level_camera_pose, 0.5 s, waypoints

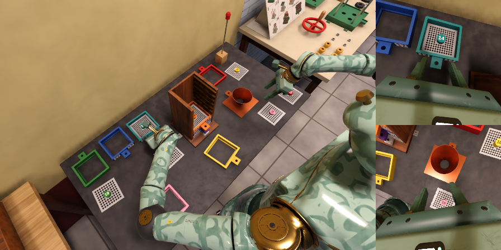R 358 737 563, -41 91 7, 19 1 98, 54. L -174 842 399, -43 77 47, 74 0 67, 54. Base. Camera 895, -1 88 47, 100 1 0
R590684391459591507519501598054 L457710350457577547574500567054 B500500500

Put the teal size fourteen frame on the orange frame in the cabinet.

R589684391459591507519501598054 L455720351
